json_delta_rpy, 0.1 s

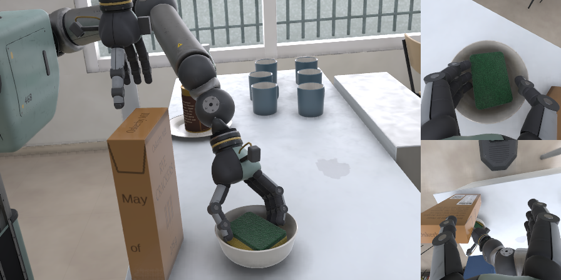R 388 -139 1354, 0 0 -100, 0 100 0, 126, tips 0 -75 145, 23 74 147, 0 74 147, -23 74 147. L 618 -263 1117, 28 -52 -81, -87 -50 2, 79, tips 0 54 143, 23 -43 146, 0 -43 146, -23 -44 146. Camera 639 -1002 1611, -11 91 -40, 99 8 -8

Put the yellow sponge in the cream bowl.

{"left": {"position": {"x": 0.0, "y": 0.6, "z": 6.4}, "grip": 0.61, "thumb": {"thumb_x": 0.0, "thumb_y": -2.1, "thumb_z": 0.3}}}
